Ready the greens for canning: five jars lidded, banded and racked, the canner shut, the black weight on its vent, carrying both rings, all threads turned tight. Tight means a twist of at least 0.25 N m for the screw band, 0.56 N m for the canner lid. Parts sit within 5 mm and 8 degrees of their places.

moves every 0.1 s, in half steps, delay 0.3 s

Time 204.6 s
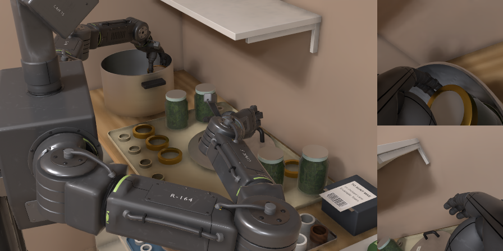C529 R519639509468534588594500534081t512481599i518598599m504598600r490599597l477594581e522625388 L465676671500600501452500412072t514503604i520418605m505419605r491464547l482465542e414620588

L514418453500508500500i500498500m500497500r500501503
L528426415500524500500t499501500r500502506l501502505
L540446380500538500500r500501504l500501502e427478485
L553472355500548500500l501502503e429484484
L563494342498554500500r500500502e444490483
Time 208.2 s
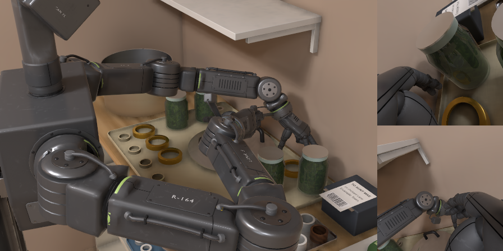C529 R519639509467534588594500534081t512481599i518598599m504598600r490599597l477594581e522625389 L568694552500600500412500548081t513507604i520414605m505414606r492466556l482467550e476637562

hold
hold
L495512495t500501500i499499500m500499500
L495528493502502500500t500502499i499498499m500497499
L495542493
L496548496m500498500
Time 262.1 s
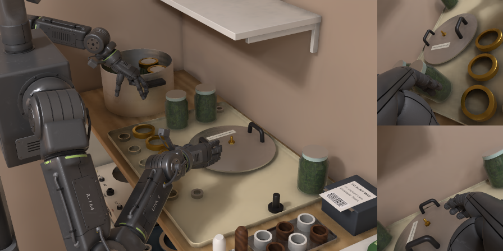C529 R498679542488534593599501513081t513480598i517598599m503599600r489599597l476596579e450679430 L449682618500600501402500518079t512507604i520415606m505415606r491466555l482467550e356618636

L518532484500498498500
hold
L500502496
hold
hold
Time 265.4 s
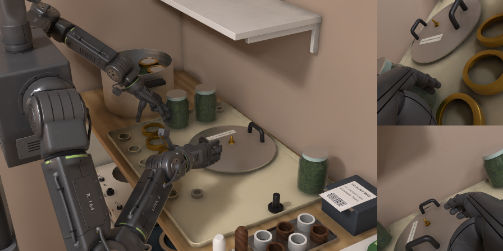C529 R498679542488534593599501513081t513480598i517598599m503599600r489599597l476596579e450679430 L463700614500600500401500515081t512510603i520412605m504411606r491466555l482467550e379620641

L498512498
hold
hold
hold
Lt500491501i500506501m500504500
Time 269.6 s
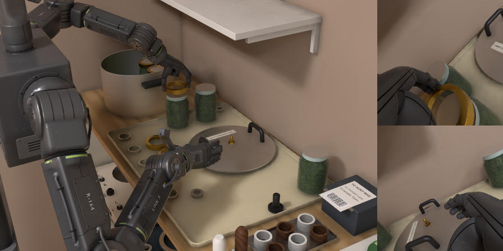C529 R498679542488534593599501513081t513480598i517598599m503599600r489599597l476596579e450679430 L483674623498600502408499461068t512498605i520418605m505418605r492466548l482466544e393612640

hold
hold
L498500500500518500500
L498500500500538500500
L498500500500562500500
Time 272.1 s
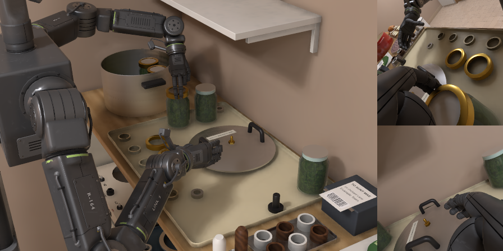C529 R499679542488534593599501513081t513480598i517598599m503599600r489599597l476596579e450679430 L484675625503600502484498599068t511499604i521419605m505418605r492465547l482465543e410617636

L498488498
Lt504461493i497522500r500499499
hold
hold
hold
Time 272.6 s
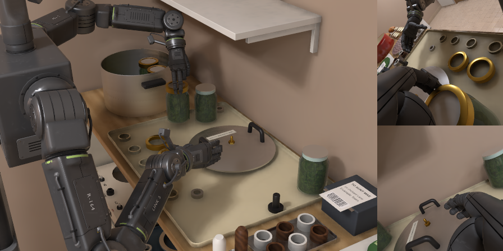C529 R499679542488534593599501513081t513480598i517598599m503599600r489599597l476596579e450679430 L484672625502600502484498599068t511499604i521419605m505418605r492465547l482465543e410616636

hold
L496486483500486500500
L492478469500472500500
L488478452500452500500
L485484440498438498500e440482517
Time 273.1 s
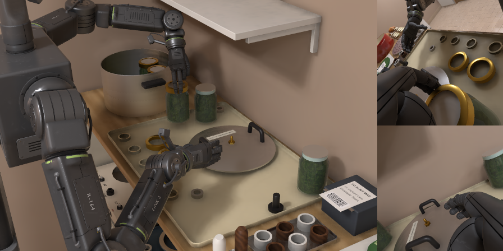C529 R499679542488534593599501513081t513480598i517598599m503599600r489599597l476596579e450679430 L484671624502600502483498599068t513499605i520419605m505418605r492464547l482465543e409616636

L484488428496428498500e438478515
L483488421496422498500
L483484419496420500500
R496498502 L484476417496420500500
R474490515502498500500 L484468417496420498500
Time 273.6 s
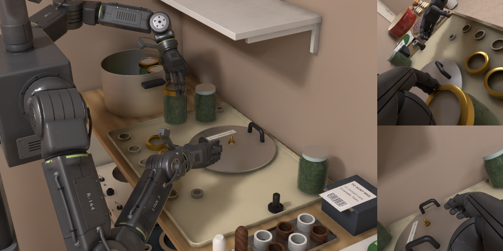C529 R498679542488534593599501513081t513480598i517598599m503599600r489599597l476596579e450679430 L481669613501600503445498583068t513499605i520419605m505418605r492464547l482465543e398612640

R449482536504498498500 L482462417496420498500
R423474555508496499500e461542558 L480460417496418498500e505452491
R407468572510496499500e449550574 L479460419496418498500e523458489
R398466579510496501500e441548586 L479462419496418498500e542464485
R400466583510496501500 L481464419496418498500e561468481
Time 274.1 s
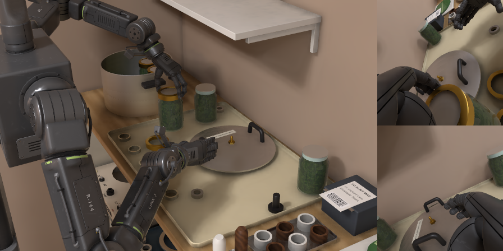C529 R492677546487532594599500514081t513480598i517598599m503599600r489599597l476596579e446683435 L478665597500600503409499541068t513499605i520419605m505418605r492464547l482465543e392604639

R417480591508496501500 L481466421496420496500e578468473
R438496597 L481468421496422498500e593458461
R460510596 L480470427496432498500e592448451
R474516582 L483474438498444498500e583440445
R485512555 L489480458500464498500e555454458
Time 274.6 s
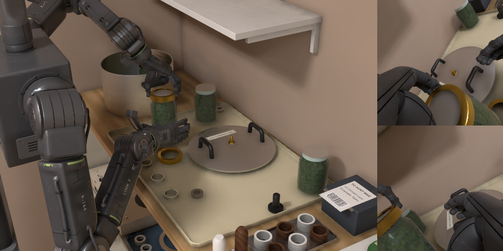C529 R475672565485527595599500516081t513480598i517598599m503599600r489599597l476596579e435692454 L474659581500600501401500486068t513499605i520419605m505418605r492464547l482465543e404596635

Le529472475
hold
hold
hold
hold
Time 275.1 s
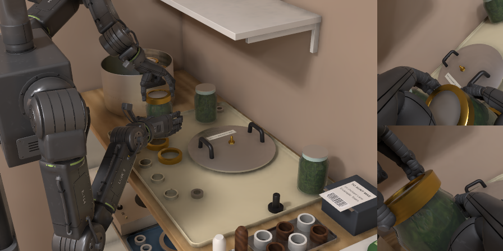C529 R472674576484526595599500516081t513480598i517598599m503599600r489599597l476596579e432693465 L472656573500600500408501462068t513499604i520419605m505419605r492464547l482465543e415589628

Rt499504502i500495503m500495503r500495503l500495504
Lt501461493m501520498
Ri500494503m500495503r500495503l500496503 L496494498500498500500
R498500498t500502501i500495503m500495503r500495503l500495504
Ri500495503m500495503r500495502l500494504
Rt500502501i500495502m500495501r500495502
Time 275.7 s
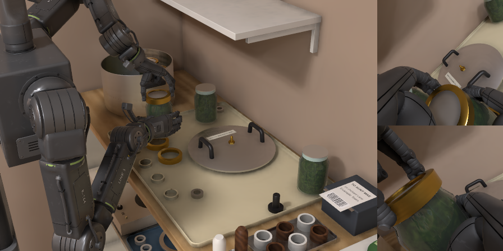C529 R472674576484526595599500516081t512484600i517594601m503595602r489595599l476592583e432693465 L472656574500600500408500462068t512499604i520419605m505419605r492464547l482465543e415588628

Rt500503502i501500500m500495501r500495501
Rt500503502m500495500r500494500l500498501
Rt500504502i500502499m500494500r500495500l500496502 Lt505460494
Rt500505502m500495500r500495500
Rm500495500r500495500l500501500
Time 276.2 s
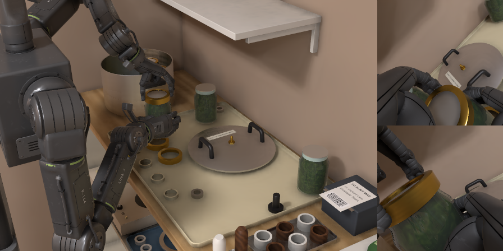C529 R472674576484526595599500517081t512486602i518591603m503587605r489588602l476586587e432693465 L471656574500600500408500461068t511499604i520419605m506418605r492464547l482465543e415588628

Rt500503501m500495500r500498500l500501500
Rt500505501m500499500r500499500l500499501
Rt501517503i500494502m500498500r500498500
Rt501528503i500488503m500494500r500496501
Rt501534501i500484503m500490500r500493501l500499501
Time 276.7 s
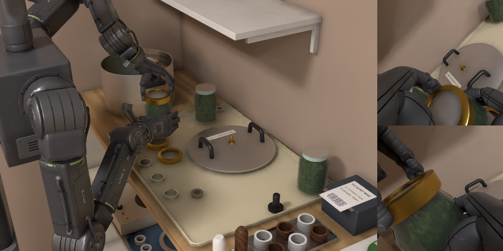C529 R472674576484526595599500516081t512490603i517592603m503581605r489583602l476584588e432693465 L472656574500600500408500461068t512499604i520419605m506419605r492464547l482465543e415588628

R498498498500492500500t501531501i500488503m500489500r500492501 L498496498500510500500e490494501
R500498498500476500500i500491502m500488500l500498501 L498496498500528500500e473492509
R500498498500458500500t501528501 L498496498500548500500
R500498498500442500500r501492501 L498496498500564500500
R500498496500432500500t500528500 L500496500500576498500
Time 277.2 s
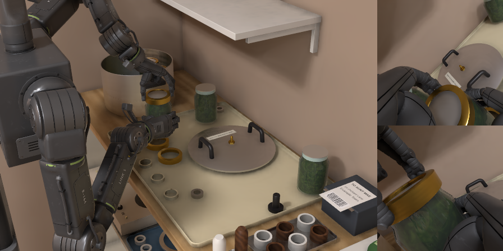C529 R471674576480526594598500520074t513498605i517586604m503582605r489583602l476582589e435693464 L472656574500600500406500466068t512499604i520419605m506419605r492464547l482465543e414588628

R500498496500426500500 L500496500500582498500e438518529
R505496493500432500500 L500494500498578496500t504459493m500518498
R507496491498444500500 L500494500498564496500
R505496493498456502500e642364507 L502494500498550496500i499519500
R509500495496466500500t499526501l501498501e603386518 L500494498498542496500
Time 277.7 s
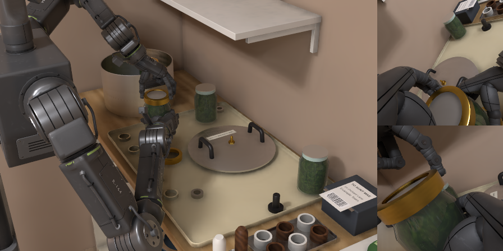C529 R469674576441526576579498562072t513500605i517586604m503582605r489584602l476582589e473678454 L471656574499600500401499515068t513501604i519421606m505420606r492464547l482465543e403591634

R510502497496466500500e542456521 L500494500498542498500
R508500499496456500500e500510532 L500496500498556498500
R500498498500440502500t498527500l500498501e482538550 L500494500498570498500t500459493i499521500
R496492498504428502500 L500492498498580498500
R496492498505422505500 L500490498498584498500
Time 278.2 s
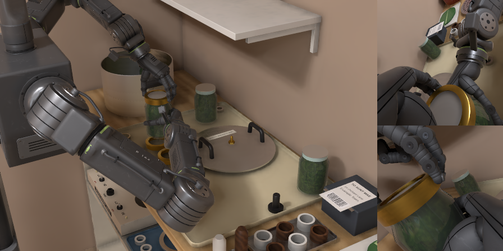C529 R471675575422529556559500581074t513497605i518585604m504582605r490583602l477581589e491661456 L472657574500600500412500547068t514499605i519419605m505419606r492464547l482465543e399592635

R498494498504422504500 L500492498500584500500
R498494498502424502500 L500494498500584500500
R498494496502432502500t496526500 L500494498500576500500e543534495
R498494496502444500500e511466592 L500494498498564500500
R498496496502464500500 L498494498500544500500t500461494i498524501m500520498
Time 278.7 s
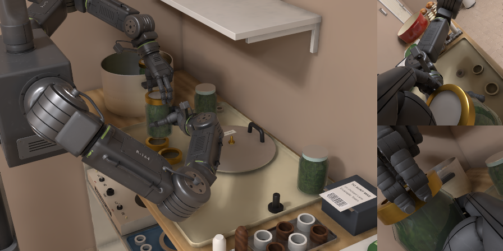C529 R470675574404527511512500599072t514499605i517586604m503582605r490583602l477581589e491665473 L472656575500600500450500587068t514499605i520419605m505418606r492464547l482465543e402600637

Rt495526500i501491502r501492501
hold
hold
Rt494526500
Rt494525500
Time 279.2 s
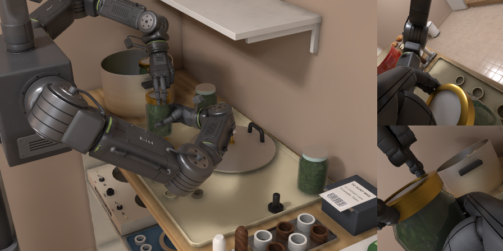C529 R471674573404526487486500599072t514499605i517586604m503582605r489583602l476581589e492660485 L473656575500600498478502598068t513498605i520418605m505418606r492464547l482465543e407603636

Rt497512501i501496501m500494500r500496501l500499500
Rt501500500i500501500m500500501r500501500l500501500
R496498496t500499500m500501500
Rt500499500i500501500m500502500r500502500l500502499
R496498496500500500500t499499501i500501501m500502500r500502500l500502499
Rt500498500i500502500m500503500r500503500l500503498
Rt499491497i501505498m500508498r500508498l500509494
